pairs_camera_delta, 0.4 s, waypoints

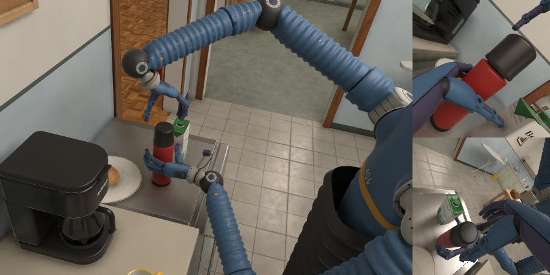R -148 -73 1239, -13 79 60, 92 -14 37, 101, tips 15 -17 142, 23 100 142, 6 100 142, -11 100 137. L -164 45 1368, -46 -58 67, 88 -20 44, 110, tips 15 21 141, 23 -104 142, 6 -103 142, -10 -105 137. Camera 958, 12 -79 -60

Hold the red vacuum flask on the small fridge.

R: position x=-1 y=+3 z=+1 grip=-1 thumb thumb_x=+0 thumb_y=+0 thumb_z=+0 index index_x=+0 index_y=+0 index_z=+0 middle middle_x=+0 middle_y=+0 middle_z=+0 ring ring_x=+0 ring_y=+0 ring_z=+0 | L: position x=-1 y=-5 z=+5 rotation rx=+0.1 ry=-0.1 rz=-0.1 grip=-19 thumb thumb_x=-1 thumb_y=-12 thumb_z=+2 index index_x=+0 index_y=+9 index_z=+0 middle middle_x=+0 middle_y=+9 middle_z=+0 ring ring_x=+0 ring_y=+9 ring_z=+0
